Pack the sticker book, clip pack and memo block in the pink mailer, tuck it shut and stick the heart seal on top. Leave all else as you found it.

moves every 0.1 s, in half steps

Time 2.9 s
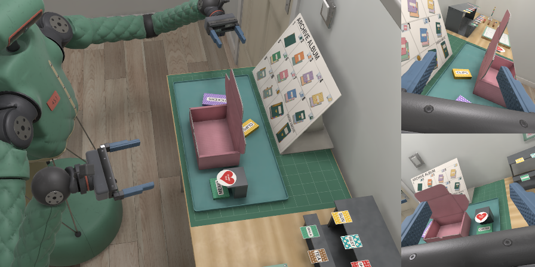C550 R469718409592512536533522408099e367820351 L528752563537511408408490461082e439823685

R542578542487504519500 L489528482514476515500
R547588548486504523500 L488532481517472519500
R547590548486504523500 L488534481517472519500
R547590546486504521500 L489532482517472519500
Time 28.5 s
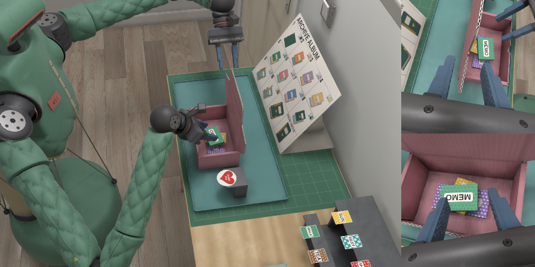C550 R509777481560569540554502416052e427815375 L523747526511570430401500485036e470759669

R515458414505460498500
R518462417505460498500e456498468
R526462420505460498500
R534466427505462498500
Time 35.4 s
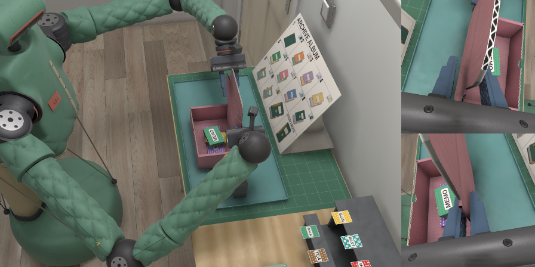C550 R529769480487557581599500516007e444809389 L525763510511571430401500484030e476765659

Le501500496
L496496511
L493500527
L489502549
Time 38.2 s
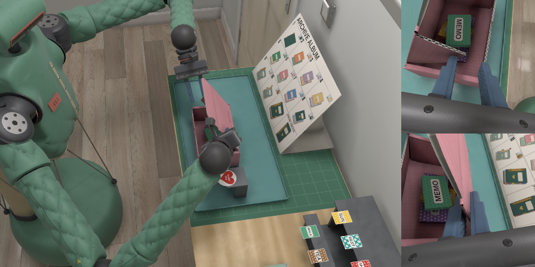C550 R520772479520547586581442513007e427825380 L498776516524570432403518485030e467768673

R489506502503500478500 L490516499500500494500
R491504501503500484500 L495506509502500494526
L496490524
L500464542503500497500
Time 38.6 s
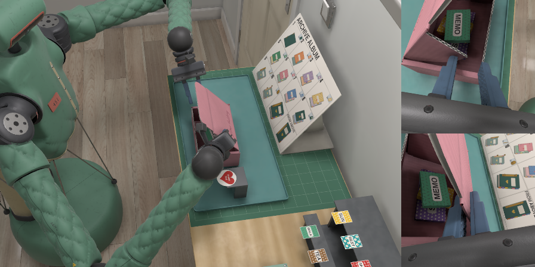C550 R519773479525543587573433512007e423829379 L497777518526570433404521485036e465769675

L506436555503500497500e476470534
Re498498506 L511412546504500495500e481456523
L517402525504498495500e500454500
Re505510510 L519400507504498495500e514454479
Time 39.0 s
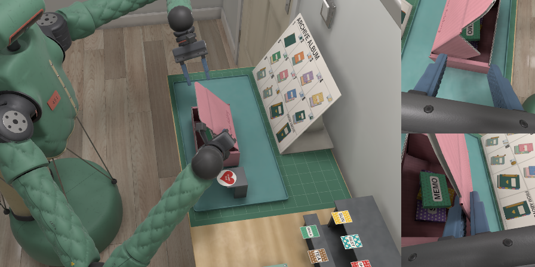C550 R519773479525543587574433512007e422828379 L500761527529570435404525485056e462760680

L523394495504498495500e520446467
L525406477504500495500
R497496501 L525428445505500493500
L525458417505498493500
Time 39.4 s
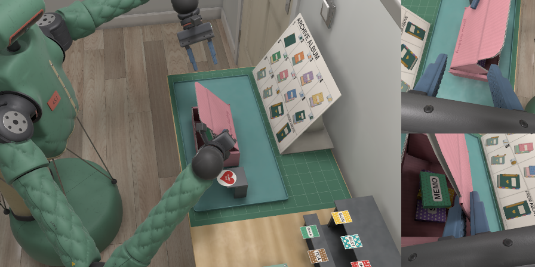C550 R519773479525543587574433512007e422829380 L505742521531571437405529485056e467749671

L522484402505498493500
L517502398504498495500e551482401
L513508403504498495500e543482407
L500514420
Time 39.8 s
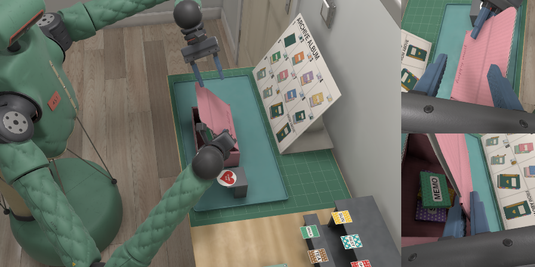C550 R519773479525543587574433512007e422829380 L510742500535572440407533485056e478742650

L483528445501500496500
L468538470
L464544487
L468548493
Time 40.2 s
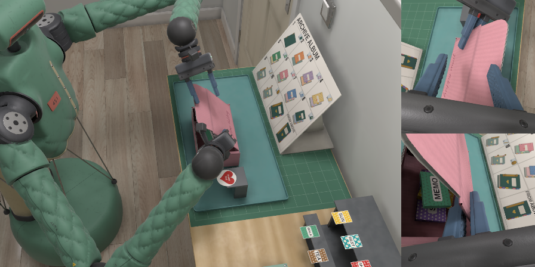C550 R519773479525543587574433512007e422829380 L505749491536572441407534485055e481744644

L480556497
L494562498
L508562503
L518552504e502536505
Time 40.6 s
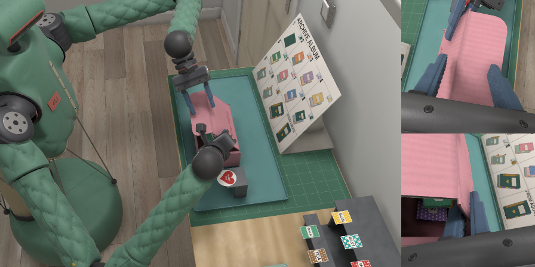C550 R519774478525543587573433512007e422829380 L503761490536572441407534486056e481751645

L520540505
R495496502501500496500 L515532505
R493500502503500491500 L511528506
R491502501503500484500 L509524505
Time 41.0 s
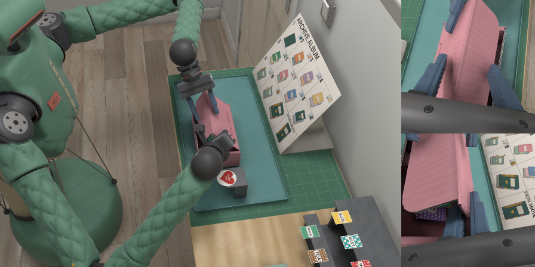C550 R518774479526542587571431512007e421830380 L506769491536572441407534486056e481755646

R489506500505500479500 L507528505
R489508500504500476500 L505528504
R487510500505500474500 L503528503
R487510500505500472500 L499524502
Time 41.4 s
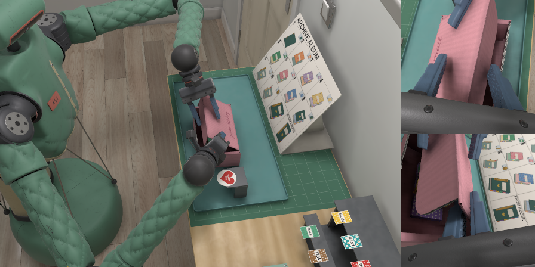C550 R517776478534534588558419510007e415836380 L507775491536572441407534486056e481758647

R489512500505498474500 L497518503
R491512501506498477500 L493512502
R491508501505498480500 L491508501
R493506502503498486500 L493504502
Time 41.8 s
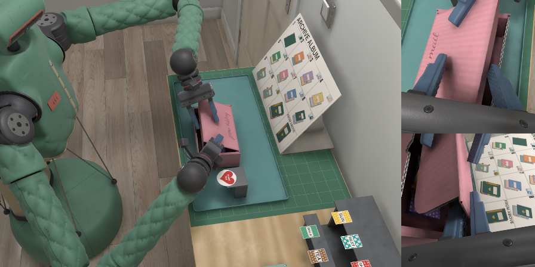C550 R515779478539525589543410507007e409843381 L506778491536572441407534486057e481760647

hold
hold
hold
R497498501502500501508
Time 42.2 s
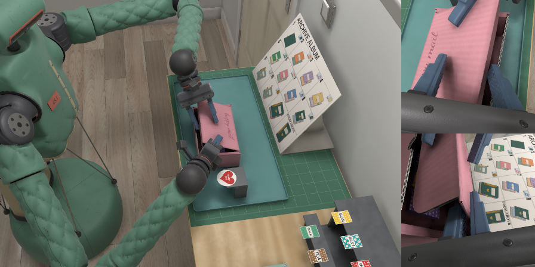C550 R515779478539524589540409507007e408844382 L506779491536572441407534486056e481761647

hold
hold
hold
R494494494
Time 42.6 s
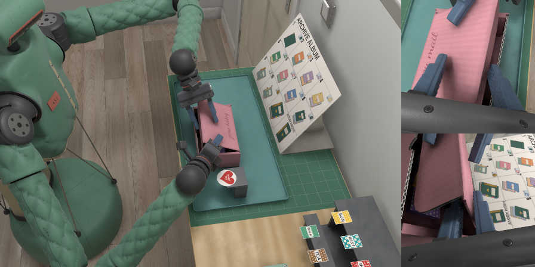C550 R515779478539523589540409506015e408845382 L506778491536572441407534486056e481761647

R485490476
R475482449498502499500
R466476422
R467482406496508499519e444488459 L496504501500500500508
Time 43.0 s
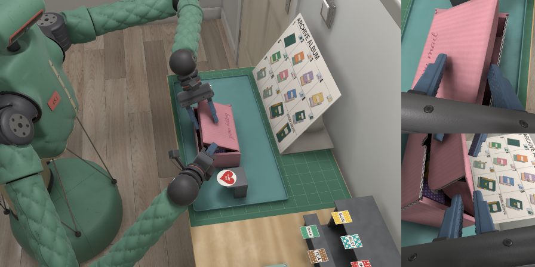C550 R509776464541524588540409506015e401842376 L506778491536572441407534486057e481761647

R482504405492518497500 L489514500
R496522408489528496500 L485526501e501518496
R499528411487532494500 L487532500500500500497
R497528416487532494500 L489534500
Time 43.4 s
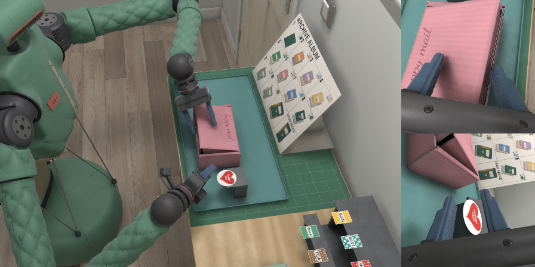C550 R508781444558529576538408506034e384839366 L504784491536572441407535485064e481763647

R498518432489526496500 L493528502
R501508454492516497500 L497524501
R503502480 L501516503
hold
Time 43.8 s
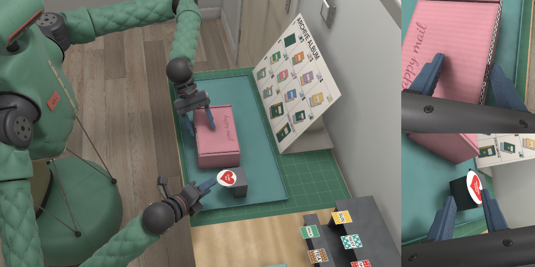C550 R509783436566531569537407506034e375837362 L503787491536572441407535486063e481766648

hold
hold
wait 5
R499498504
hold
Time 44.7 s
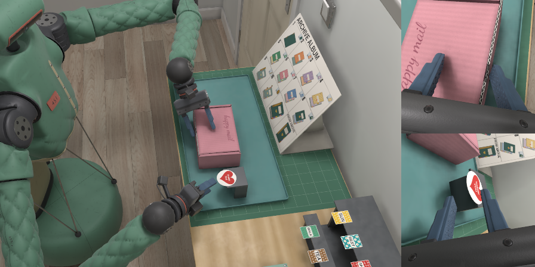C550 R508783436566531569537407506034e375837362 L503787491536572441407535486062e481766648

hold
R497496501
L500500500
L501484498499500504500
Re505506504 L503464492497500508460e504484489
L517448470495502513460
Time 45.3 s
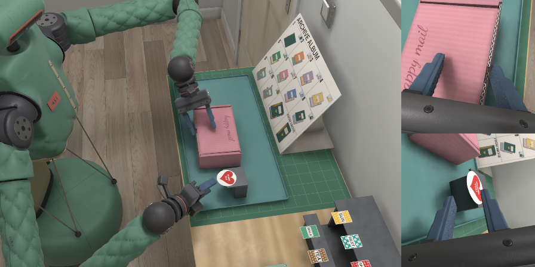C550 R509783436566531569537407506034e375837362 L504784490534573440406532485062e481764647

L532446444492504516460
L547464421492504518460
L553484415492504516468
L557494410492504516500
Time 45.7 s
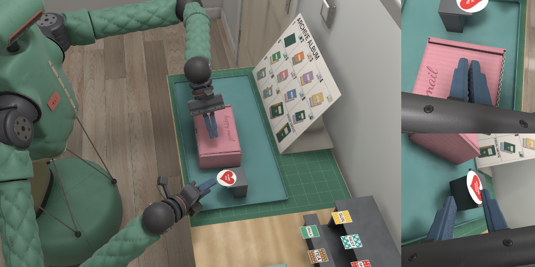C550 R509783436566531569537407506034e375837362 L513777474523573436403519487000e487763632

R499496504 L557494410492504516500
R505496510 L557494410492504516500
R512498519 L554496413493502514500
R524500529 L549510422494502513500
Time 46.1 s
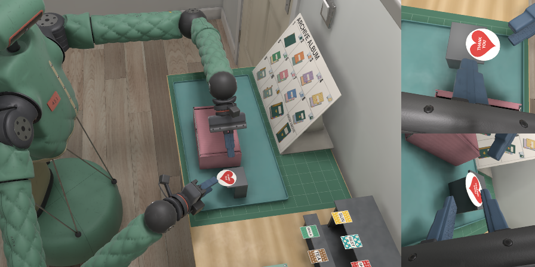C550 R510784438566531569537407506034e378837363 L525777455512572432401506489000e491767612

R529500533 L539526435494502511500
R525502532 L525534464
R517500523500502500500 L508532488497500501500
R506496513 L497516503
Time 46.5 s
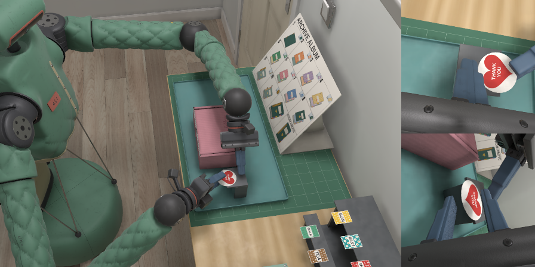C550 R516785443566531568537407506034e384838366 L531783445507571430400500490000e492772602

hold
hold
R500498500500500500466 L497502501
L497502501502500501500
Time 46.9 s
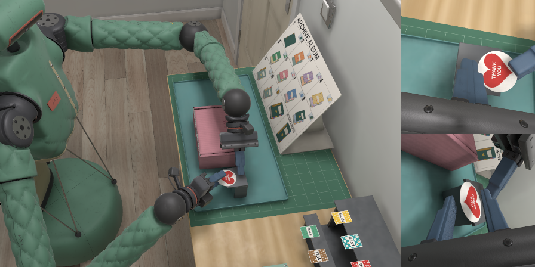C550 R516784444566531568537407506034e385838366 L531783446507570429400500490000e492773602

hold
hold
hold
hold
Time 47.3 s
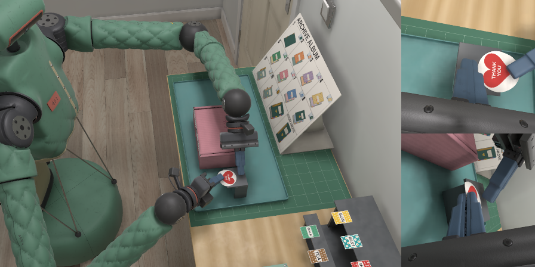C550 R516785444566531568538407506000e385838366 L531784446507571430401500490000e492773602

hold
hold
R501482503
R503468503
R505452504
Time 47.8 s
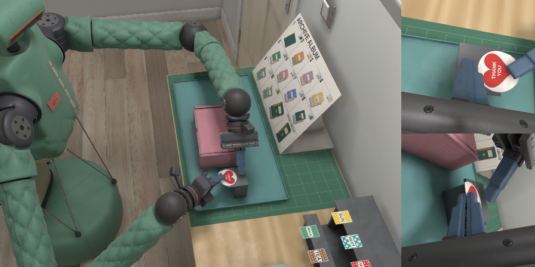C550 R517783444566532568539408506000e386837365 L532783446507570429401500490000e492772603

R502440511 L493506502
R493444540e540496512 L491494501
R485470573500502500500e541508521 L495462507e501482490
R482488595500504500500e543512528 L491442531e500472513
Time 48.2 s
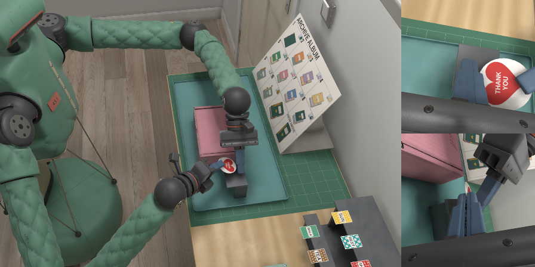C550 R516775452566532568538408506000e394835367 L531780446507571430401500490000e492770603

R480500605500504500500e544520537 L483438560
R480508612499502502500e551526543 L479458586
R482508612499502504500e557526549 L475480601
R483510609501504504500e556526553 L475494608
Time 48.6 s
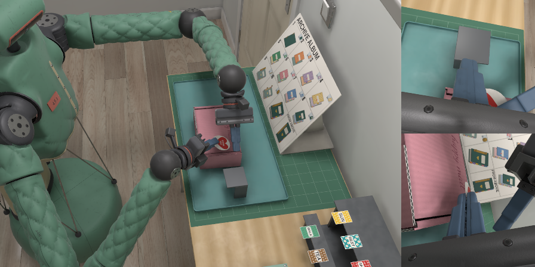C550 R512776475568533566540409505000e405838375 L527772463507571430401500490000e490767618

R482508602501504504500e553526554 L474496605
R484508583e546524550 L471496607
R489502556 L474496599
R494500530500500500500 L479496579
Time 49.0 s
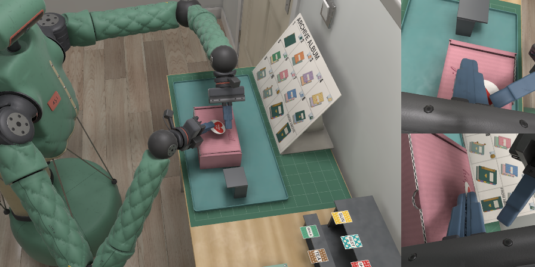C550 R510778492568535565542409504000e414842384 L522772484507571430401500490000e485769638

L485498556
R497498501 L491500526
hold
hold
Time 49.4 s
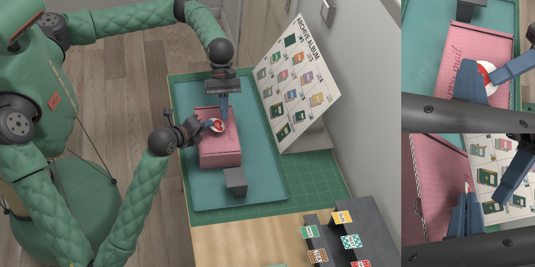C550 R509778493568534564542409504000e415843385 L520772491507571430400500490000e482770645

L499496502
R499498502 L499498504
R499506502 L497510503
R499516502 L493524502
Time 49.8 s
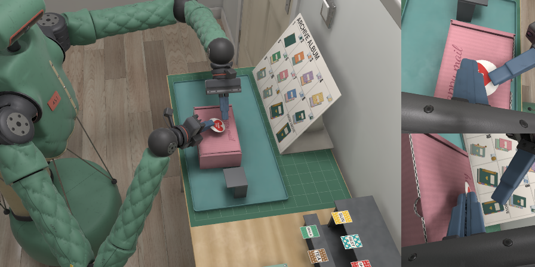C550 R510779493568534565542409504000e414843385 L520773492507571430400500490000e482770646

R499520502 L493534502500498500500
R499514502 L493536502
R497506501 L495532502
R497500501 L497524501
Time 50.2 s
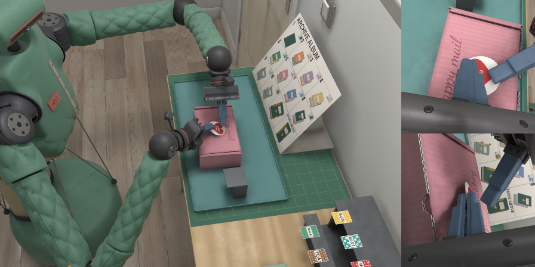C550 R510782493568534565542409504000e412845385 L519781492508571430401500489000e481775647

L497520501
R499496502500500500510 L497516501
R499496502500500500508 L497508501
hold
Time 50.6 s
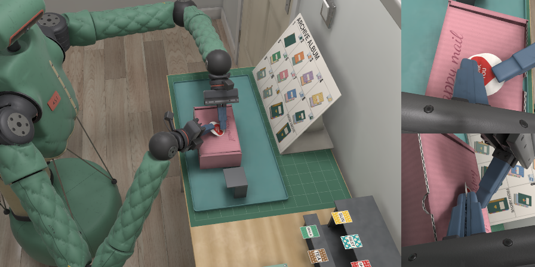C550 R510782493568535565542409504001e412845384 L519784492508571430401500489000e481777647

L497502501500500500500
R496496501
R486490491
R474478476
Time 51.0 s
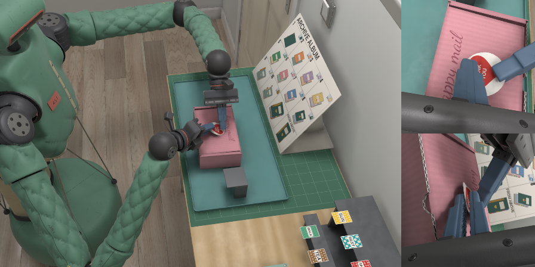C550 R509782492568534565542409504006e411844384 L519784492508571430401500489000e481777647

R466460452
R467444436 L497500501
R474434428 L496488501
R485434429e482458460 L489476500
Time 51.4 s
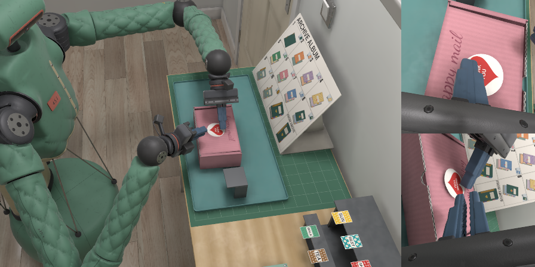C550 R503772479568534565542409504006e405836373 L519783492508571430401500489000e481776647

R490446444e486470472 L470472500
R492460461500498500540e493480485 L454480499
R495478483500498500540 L461498497
R498490495500500500540 L481516500
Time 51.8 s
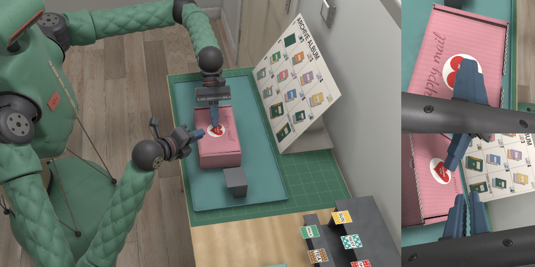C550 R501763470567534565542409504008e403831368 L512780491508571430401500489000e481774648

R499498502498502499540 L495524502
R499498502498500499530 L497520503
R497498503500500500500 L497510501
L497502501
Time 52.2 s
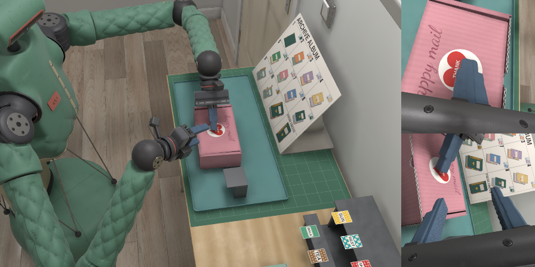C550 R501763470568535565542409505060e402830368 L511784491508571430401500489000e480777648

hold
hold
hold
hold
L497482503e503488499
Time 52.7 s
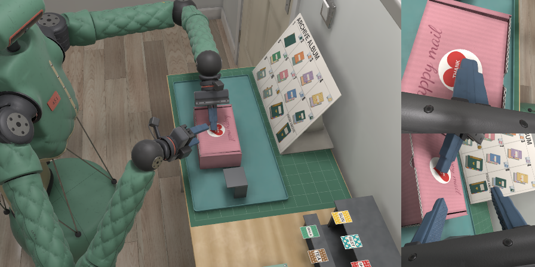C550 R501764470568535565542409504060e402831368 L511784491508571430401500489000e480777648

L497458508500500500540e503478499
L496428528500500500540
L493408551500500500540
L490406564500500500540
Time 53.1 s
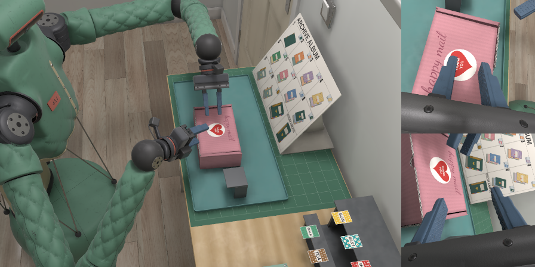C550 R501764470568535565542409504060e402831368 L510769498508571430401500489041e479770652

L491410567500500500540
L493430557
L493450540
L495474520
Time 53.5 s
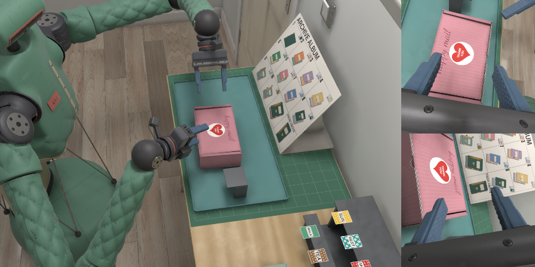C550 R501764470568535565542409504060e402831368 L509756508508571430401500489070e475763659

hold
hold
hold
hold
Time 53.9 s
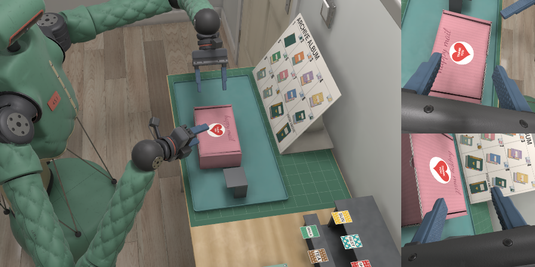C550 R501764470568535565542409504060e402831368 L509756508508571430401500489070e475763660

hold
hold
hold
hold
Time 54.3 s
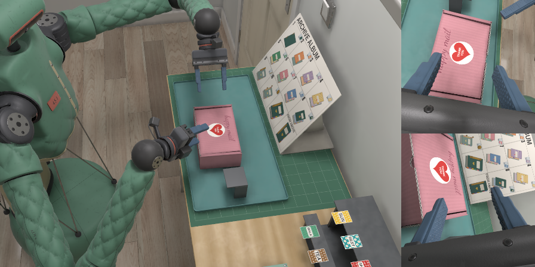C550 R501764470568535565542409504060e402831368 L509756508508571430401500489070e475763660

done
